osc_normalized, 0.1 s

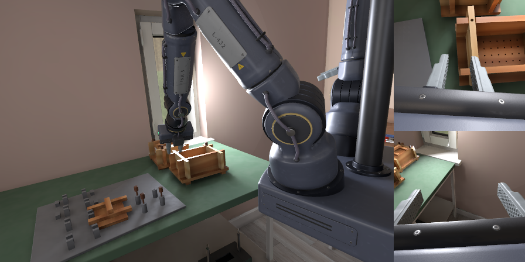R 233 -409 344, 91 21 -36, 25 -96 8, 110. L 486 224 134, 55 -23 -80, -39 -92 0, 31. Base. Camera -144 626 376, 75 -61 -24, -64 -76 -8

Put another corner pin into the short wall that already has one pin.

[0.000, 0.000, 0.000, 0.000, 0.000, 0.000, -1.00, -0.093, 0.109, 0.002, 0.000, 0.012, -0.060, 0.43, 0.000, 0.000, 0.000]
